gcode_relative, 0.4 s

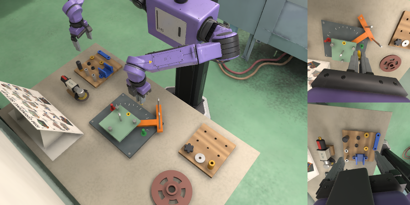R 432 -360 1021, 0 0 -100, -97 -26 0, 94. L 524 162 1060, -1 1 -100, 0 100 1, 11. Base. Camera 939 661 1965, -40 -40 -82, -67 74 -4

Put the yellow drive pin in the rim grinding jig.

T2 G91 G1 X17.2 Y-54.4 Z-71.0 A0.0 B0.0 C0.0 S0.0
